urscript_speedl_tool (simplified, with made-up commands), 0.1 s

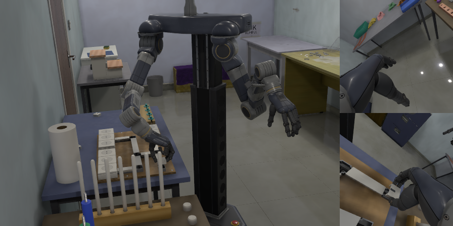R -74 706 1466, 1 100 0, 99 -1 17, 32, tips 15 23 124, 23 69 125, 6 70 125, -10 41 59, -21 41 53. L 389 557 1366, 0 100 0, -42 0 91, 96, tips 15 12 123, 21 -106 124, 4 -106 125, -13 -107 122, -28 -104 102. Base. Camera 772, -2 33 95, 100 6 0

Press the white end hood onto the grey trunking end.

right: speedl(in_tool([0.003, -0.004, 0.002, 0.00, 0.03, -0.02]), a=5)
right: rq_move(210)
right: set_thumb([0.000, 0.000, 0.000])
right: set_index([0.000, 0.000, 0.000])
right: set_middle([0.000, 0.000, 0.000])
right: set_ring([0.000, 0.000, 0.000])
right: set_little([0.000, 0.000, 0.000])
left: speedl(in_tool([0.000, 0.005, -0.003, 0.00, 0.00, 0.00]), a=5)
left: rq_move(0)
left: set_thumb([0.000, 0.000, 0.000])
left: set_index([0.000, 0.000, 0.000])
left: set_middle([0.000, 0.000, 0.000])
left: set_ring([0.000, 0.000, 0.000])
left: set_little([0.000, 0.000, 0.000])
set_base([0.000, 0.000, 0.00])
